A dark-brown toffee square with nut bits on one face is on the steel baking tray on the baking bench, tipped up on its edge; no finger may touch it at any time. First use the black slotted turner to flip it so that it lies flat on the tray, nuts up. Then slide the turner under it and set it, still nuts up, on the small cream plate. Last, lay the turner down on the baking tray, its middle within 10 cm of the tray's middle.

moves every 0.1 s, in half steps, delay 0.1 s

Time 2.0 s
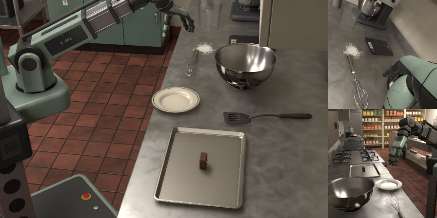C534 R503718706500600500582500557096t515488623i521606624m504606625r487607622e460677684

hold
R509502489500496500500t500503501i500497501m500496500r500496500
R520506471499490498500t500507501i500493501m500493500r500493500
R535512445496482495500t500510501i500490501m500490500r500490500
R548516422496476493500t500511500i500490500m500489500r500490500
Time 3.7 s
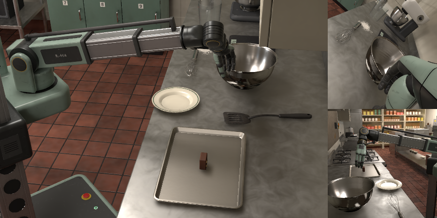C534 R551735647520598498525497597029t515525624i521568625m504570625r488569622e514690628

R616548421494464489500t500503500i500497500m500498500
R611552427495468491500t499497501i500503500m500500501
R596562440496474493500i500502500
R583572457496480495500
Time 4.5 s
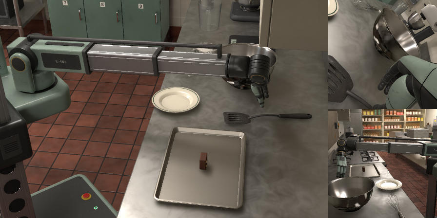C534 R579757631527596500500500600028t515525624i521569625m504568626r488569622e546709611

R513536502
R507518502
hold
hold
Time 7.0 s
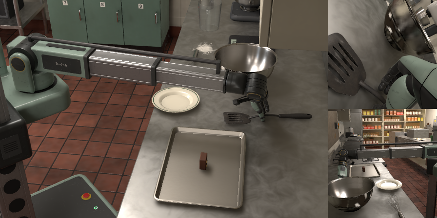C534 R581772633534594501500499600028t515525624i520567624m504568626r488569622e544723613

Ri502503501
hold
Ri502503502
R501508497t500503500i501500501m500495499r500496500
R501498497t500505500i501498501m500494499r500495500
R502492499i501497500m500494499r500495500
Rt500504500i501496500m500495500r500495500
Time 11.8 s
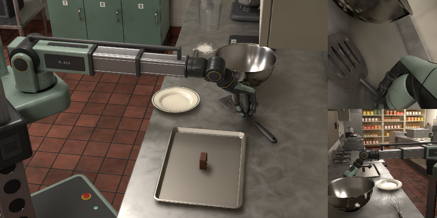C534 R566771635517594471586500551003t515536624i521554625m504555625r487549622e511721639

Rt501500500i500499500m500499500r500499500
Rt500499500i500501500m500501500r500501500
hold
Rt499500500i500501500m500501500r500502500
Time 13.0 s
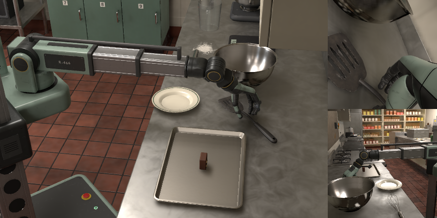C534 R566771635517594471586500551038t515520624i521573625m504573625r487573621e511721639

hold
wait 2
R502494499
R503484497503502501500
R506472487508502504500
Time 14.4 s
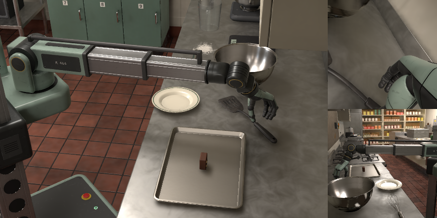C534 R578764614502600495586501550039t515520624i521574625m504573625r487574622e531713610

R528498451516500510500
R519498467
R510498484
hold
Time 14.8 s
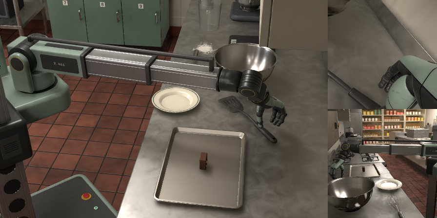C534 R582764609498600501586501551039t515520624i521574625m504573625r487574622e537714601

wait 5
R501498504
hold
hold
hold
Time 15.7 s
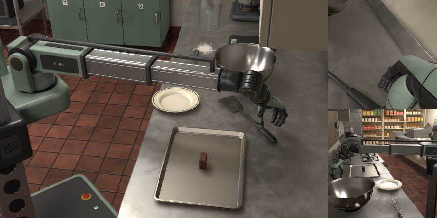C534 R582764609499600501586501550039t515520624i521574625m504573625r487574621e537714601

R492508502500506500500
R485518505500512500500
R481528506500514500500
R485532505
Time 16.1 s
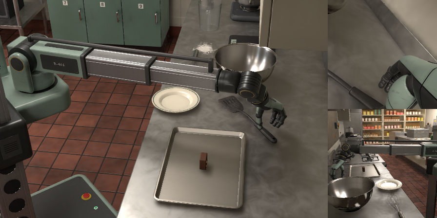C534 R580766609498600501589501546039t515520624i521574625m504573625r487574622e535716602

R492532502
R498528501500502500500
R501522502
R501516502
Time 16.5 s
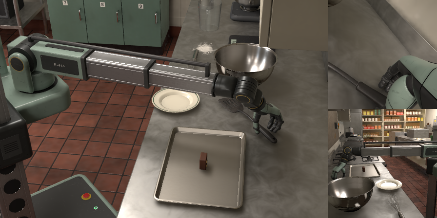C534 R579772610498600501590501544039t515520624i521574625m504573625r487574621e533720603

hold
hold
Rt500503500i500499500m500499500r500498500
R499502503t500506500i500496500m500496500r500495500
hold
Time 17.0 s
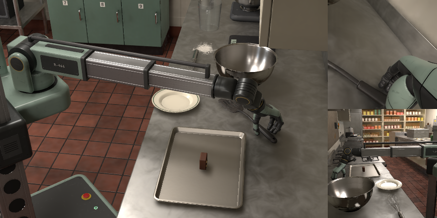C534 R579772610499600501590500544037t515521625i521573625m504572625r487572621e533721603

Rt500505500i500495500m500496500r500495500
R500502500t500505500i500495500m500496500r500495500
Rt500505500i500495500m500496500r500495500
Rt500505500i500495500m500496500r500495500
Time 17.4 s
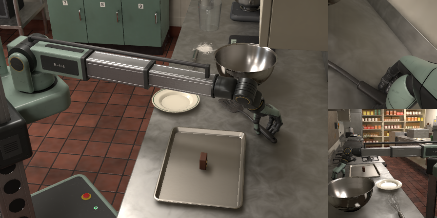C534 R579772610499600501590501544027t515526625i521568625m504567625r487567622e533721603

Rt500505500i500495500m500496500r500495500
Rt500506500i500495500m500496500r500498500
Rt500501499i500495500m500496500r500501500
Ri500495500m500501500
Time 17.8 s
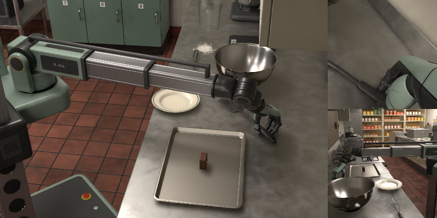C534 R579772610498600501590501544020t515528625i521563626m504563625r487564622e533721603

Rt500507498i500498499m500499499r500498499
Rt501513497i500497498m500499499r500498499
Rt501517496i499495498m500496499
R496500501t501515496i499494498
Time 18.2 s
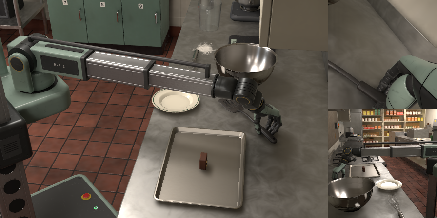C534 R579772610499600501590501544019t515529624i521562625m504563625r487564621e533721603

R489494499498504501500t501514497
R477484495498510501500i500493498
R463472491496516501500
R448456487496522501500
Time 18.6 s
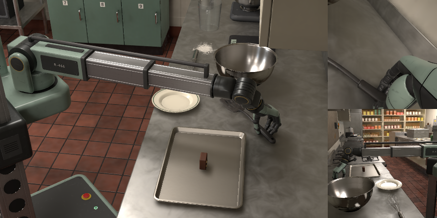C534 R577771609498600500591501541018t516530625i521563625m504563625r487564621e530719604

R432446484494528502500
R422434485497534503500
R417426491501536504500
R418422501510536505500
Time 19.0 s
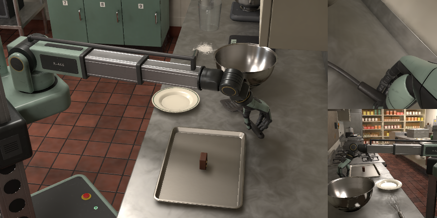C534 R565762606497600499597503525012t516534624i521560625m504562625r487563621e516710606

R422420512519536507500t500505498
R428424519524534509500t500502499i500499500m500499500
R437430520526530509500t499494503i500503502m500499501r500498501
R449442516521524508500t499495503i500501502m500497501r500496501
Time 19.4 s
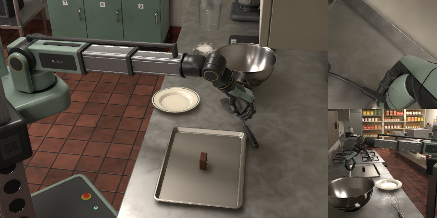C534 R551747609494599512600506503001t516542622i521556624m504559625r487562621e504699608

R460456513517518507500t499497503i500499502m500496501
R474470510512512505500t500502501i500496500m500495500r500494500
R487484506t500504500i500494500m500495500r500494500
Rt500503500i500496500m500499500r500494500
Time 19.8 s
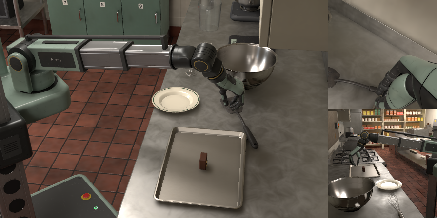C534 R545742611493598520600509495001t515539625i521555626m504555625r487557622e499694608

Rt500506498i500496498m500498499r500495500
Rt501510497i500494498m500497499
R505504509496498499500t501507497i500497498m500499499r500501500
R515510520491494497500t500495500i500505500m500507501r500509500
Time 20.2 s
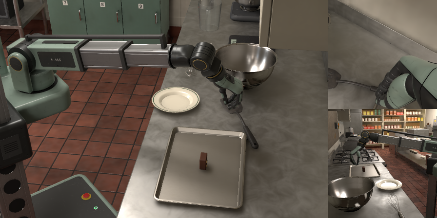C534 R545741611492597521599509495000t515543624i521553626m504552625r487551622e499694608

R527520538484488495500t500485501i500513500m500513501r501513500
R537530551477484493500t500482501i500515500m500514500r500515500
R545538563472480490500m500510500
R550544572467476489500
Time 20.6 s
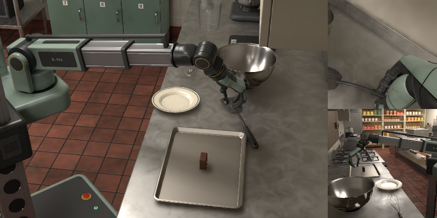C534 R550745616494599511600506501022t515529625i521566625m504565625r487566622e503698618

R551548576465476488500
R547554575465478488500
R535558562470482491500
R518558545475488493500
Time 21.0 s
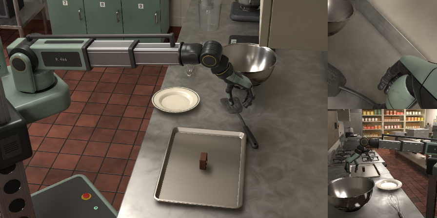C534 R559755629501599489599501515029t515525625i521569625m504568625r487569622e508706633

R507550527482494495500
R502540518489498497500
R499526511493500498500
R500514506
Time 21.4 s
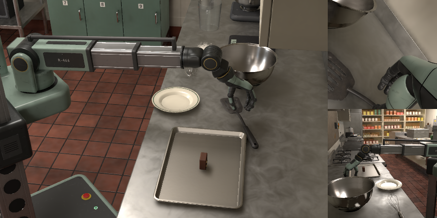C534 R560762632503598481598500518029t515525625i521569625m504568625r487569622e507713639

hold
hold
hold
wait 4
R499508498
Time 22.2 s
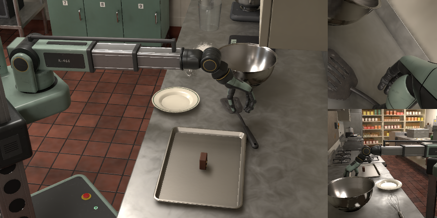C534 R560763632504598480598500518029t515525625i521569625m504568625r487569622e507714640

R499518498
R499528498
R500534500
R501532502
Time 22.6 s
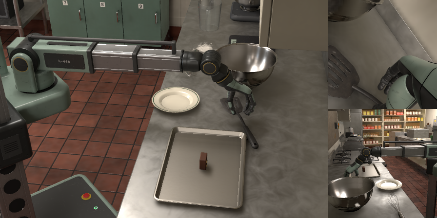C534 R560767632504598480598500517029t515525625i521569625m504568625r487569622e507717639

R501526502
hold
hold
R500502500
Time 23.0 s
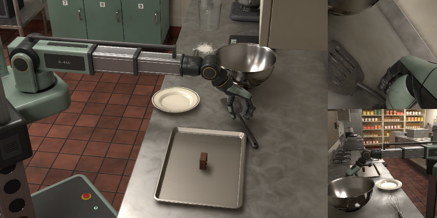C534 R560771632504598480598500517029t515525625i521569625m504568625r487569622e507720639

hold
hold
hold
Rt500505500i500497500m500496500r500495500
Rt500506500i500495500m500495500r500494500
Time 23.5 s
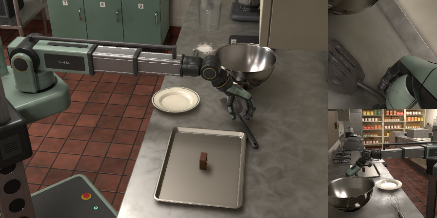C534 R560771632504598480598500517027t515526625i521568625m504568625r487568622e507720639

Rt500506500m500495500r500494500
Rt500505500i500495500m500495500r500494500
Rt500505500i500495500m500495500r500494500
Rt500505500i500495500m500495500r500494500
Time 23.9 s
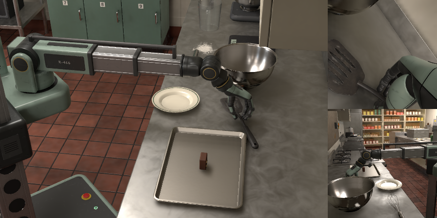C534 R560771632504598480598500517012t515534625i521561625m504560625r487559622e507720639

Rt500505500i500495500m500495500r500494499
Rt500505500i500495500m500495500r500494499
Rt500501500i500495500m500499500r501495500
Ri500494500r501500500
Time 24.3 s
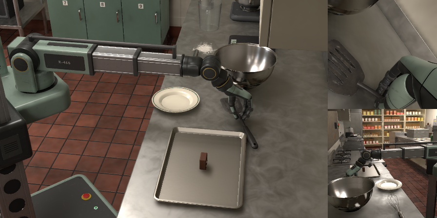C534 R560771632504598480598500518006t515535625i521556626m504557626r487553622e507720639

Rt500507498i499498499m500498499r500499500
Rt501512496i499496498m500496498r500498499
Rt501517495i499494497m500495498r500498499
hold
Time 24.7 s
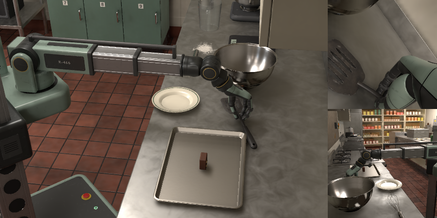C534 R560771632504598479598500518004t515537625i521556626m504556625r487553622e507720639

Rt501514495i500493497m500495498
hold
hold
hold
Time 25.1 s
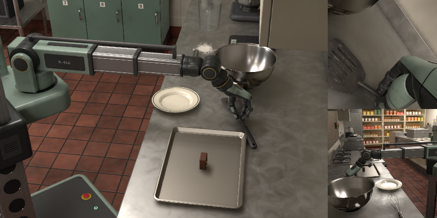C534 R560771632504598479598500518003t516537624i521555625m504556625r487553621e507720639

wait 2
R505498509500494500500
R510498518500486500500
R515498527500478500500
R518498530500474500500
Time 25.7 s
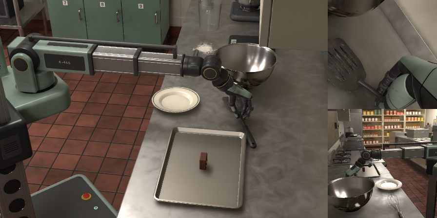C534 R561771634505598479597500524003t516538624i521556625m504556625r487552621e508720640

R517498528500476500500
R516498522500480500500
R509498514
hold
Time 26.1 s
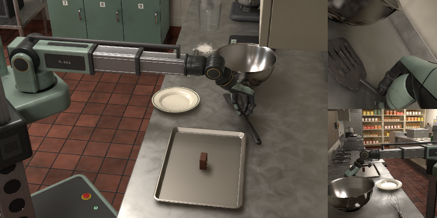C534 R564771638508598480593500536002t516539624i521556625m504555625r488552621e511720640

Rt499512496i499492497
hold
hold
Rt500506498i500496499m500498499
Rt501500500i501500500m500499500
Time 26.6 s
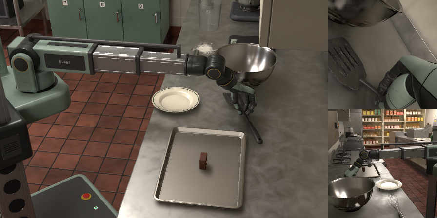C534 R564771638508598480593500536002t516539624i521556625m504555625r488552621e511720640

Rt500499500i500501500m500501500r500501500
Rm500501500
Rt499500500i500501500m500502500r500502500
Rt500499500i500501500r500502500
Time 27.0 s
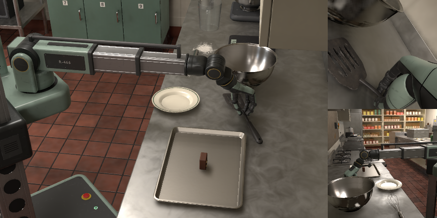C534 R564771638508598480593500536006t517537624i521558626m504557625r488553621e511720640

Rt500495500i500505500m500505500r500506500
Rt499490499i500509499m500508500r500512501
Rt499487499i500511499m500511500r500513501
Rt499488500i500511500m500511500r500513500
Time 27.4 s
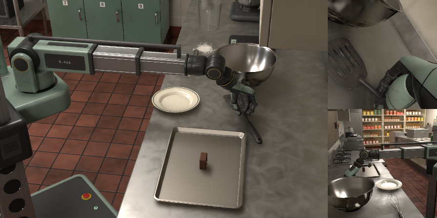C534 R564771638508598480593500536019t516530624i521564625m504563625r487562621e511720640

Rm500509500r500510500
hold
hold
hold
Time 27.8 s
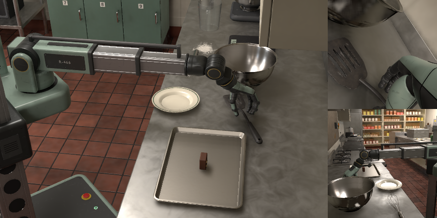C534 R564771638508598480593500536039t515520624i521573625m504574625r487574622e511720640

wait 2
R502494499503500501500
R503482495
R508468481507500502500
R515460462510500505500
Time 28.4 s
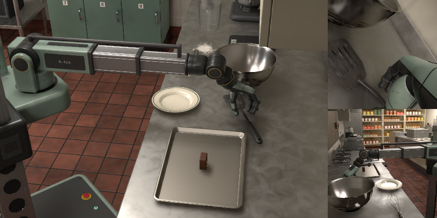C534 R564768637507598482593500536039t515520624i521573625m504574625r487574622e512718639

R526462437516500505500
R537476411519500508500
R541490397522500510500
R541496397519500508500
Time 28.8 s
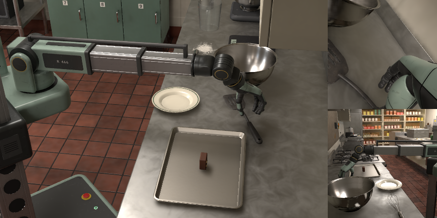C534 R570764622502600494593501536039t515520624i521573625m504574625r487574622e520714623

R535498411517500507500
R527498433513500506500
R517498455508500504500
R509498476
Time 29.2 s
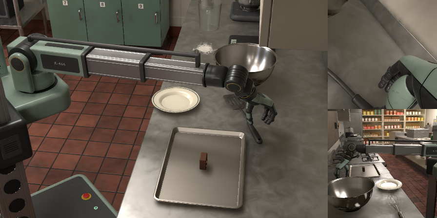C534 R574764612499600501593501536039t515520624i521573625m504574625r487574622e527714607

hold
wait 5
R499498504
hold
hold
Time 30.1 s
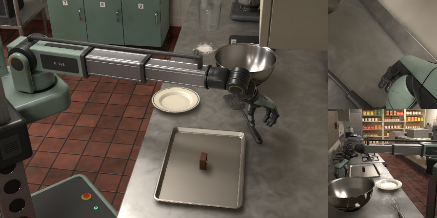C534 R574764611499600501593501536039t515520624i521573625m504574625r487574622e528714606

hold
hold
R494502500500508500500
R487508498500514500500
R476516497500524500500
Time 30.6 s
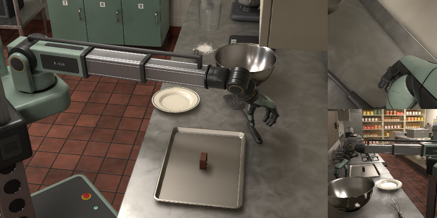C534 R574764611499600501594501533039t515520624i521573625m504574625r487574622e526714607

R472520496500528500500
R476526497500524500500
R485528499500514500500
R494528500500506500500
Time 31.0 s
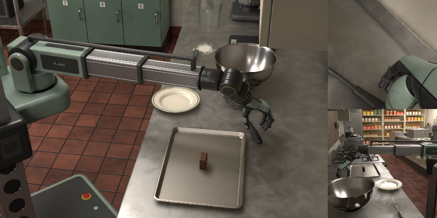C534 R570768610499600502598501521039t515520624i521573625m504574625r487574622e521718609

R498524501
R501518502
R501512502
R501506502
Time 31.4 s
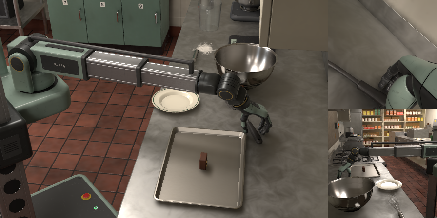C534 R569772610499600502598501519038t515520624i521573625m504574625r487574622e520721610

hold
hold
Rt500504500i500497500m500497500r500496500
Rt500505500i500495500m500495500r500495500
Rt500505500r500495500
